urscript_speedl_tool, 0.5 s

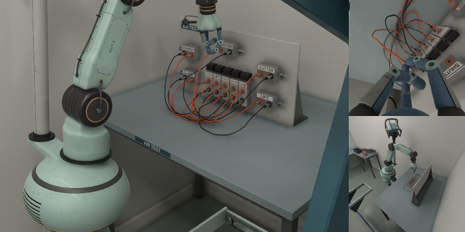R 118 492 1603, 5 100 4, 73 -7 68, 14, tips 0 28 102, 9 1 142, -9 1 142. Base. Camera 778, -2 43 90, 100 4 0

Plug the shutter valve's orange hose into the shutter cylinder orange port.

speedl(in_tool([0.098, 0.089, 0.051, 0.00, 0.01, -0.03]), a=5)
rq_move(255)
set_thumb([0.000, 0.000, 0.000])
set_index([0.000, 0.000, 0.000])
set_middle([0.000, 0.000, 0.000])
set_base([0.000, 0.000, 0.000])
